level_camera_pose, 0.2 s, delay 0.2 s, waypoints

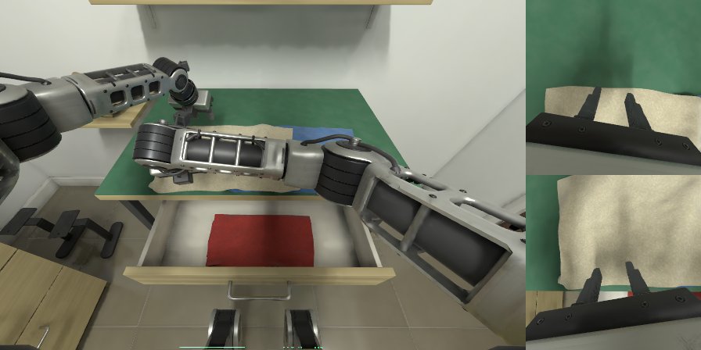R -180 381 335, -9 85 52, 99 0 17, 43. L -200 375 578, 7 85 53, 99 0 -14, 43. Base. Head 0 50. Camera 1236, 0 77 64, 100 0 0
R455595334491585552599500517043 L450594395507585553599500486043 B500500500 E500500

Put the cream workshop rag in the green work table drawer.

R455596333490585551598500518043 L450595395507585552599500486043
